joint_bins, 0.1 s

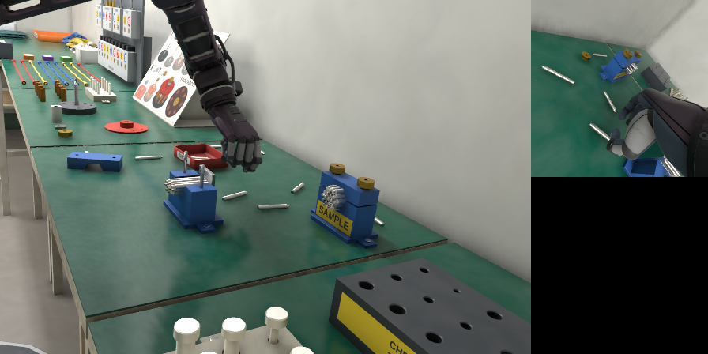R joints 117 18 -139 97 85 -75 135, 539 -156 52, 0 0 -100, 46 -89 0, 9, tips 15 24 91, 14 55 92, 5 36 62, -8 34 56, -17 33 50. Torso joints 552. Base. Camera 283 -895 312, 36 87 -32, 93 -35 11

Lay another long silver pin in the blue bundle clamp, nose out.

125 127 128 126 127 129 129 28 128 128 128 128 128 128 128 128 128 128 128 128 128 128 128 128 128 128 128
